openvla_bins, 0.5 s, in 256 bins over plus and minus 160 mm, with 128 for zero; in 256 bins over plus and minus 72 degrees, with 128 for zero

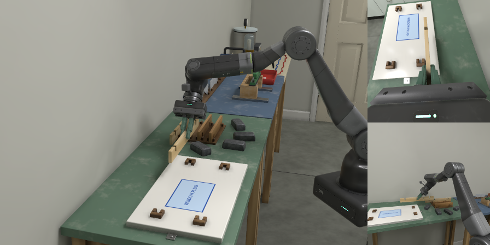R 5 44 1508, -19 93 -32, -96 -11 26, 9. Base. Camera 673, 1 -94 -35

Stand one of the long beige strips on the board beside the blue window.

115 162 38 128 128 128 0 128 128 128
